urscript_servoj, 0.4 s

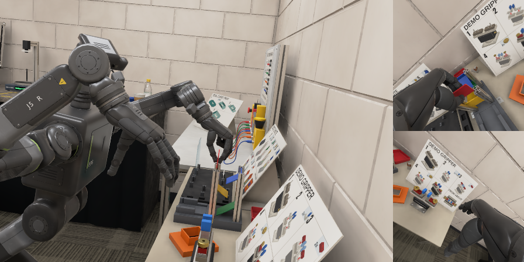R joints 41 96 12 109 98 -96 20, 361 -449 296, 0 0 -100, 100 0 0, 96, tips 15 -12 123, 21 106 124, 4 106 125, -13 107 122, -28 104 102. L joints 122 25 -90 107 75 -86 80, 500 28 210, 5 0 -100, -100 4 -5, 0, tips 15 -37 123, 24 -51 125, 6 -50 125, -10 -43 56, -22 -42 51. Torso joints 203. Base. Camera 511 -1090 524, -8 98 -20, 99 10 10
servoj([0.7091, 1.6691, 0.2103, 1.9074, 1.7102, -1.6700, 0.3574]) # right
rq_move(0) # right
set_thumb([0.015, -0.012, 0.123]) # right
set_index([0.021, 0.106, 0.124]) # right
set_middle([0.004, 0.106, 0.125]) # right
set_ring([-0.013, 0.107, 0.122]) # right
set_little([-0.028, 0.104, 0.102]) # right
servoj([2.1259, 0.4444, -1.5788, 1.8658, 1.3025, -1.4974, 1.4003]) # left
rq_move(255) # left
set_thumb([0.015, -0.037, 0.123]) # left
set_index([0.024, -0.051, 0.125]) # left
set_middle([0.006, -0.050, 0.125]) # left
set_ring([-0.010, -0.043, 0.056]) # left
set_little([-0.022, -0.042, 0.051]) # left
set_torso([0.203])
set_base([0.000, 0.000, 0.0000])

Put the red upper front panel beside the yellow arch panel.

servoj([2.1186, 0.4588, -1.5847, 1.9058, 1.2573, -1.4769, 1.4125]) # left
set_thumb([0.016, -0.045, 0.121]) # left
set_index([0.023, -0.047, 0.123]) # left
set_middle([0.006, -0.046, 0.122]) # left
set_ring([-0.011, -0.042, 0.056]) # left
set_base([0.000, 0.000, 0.0001])
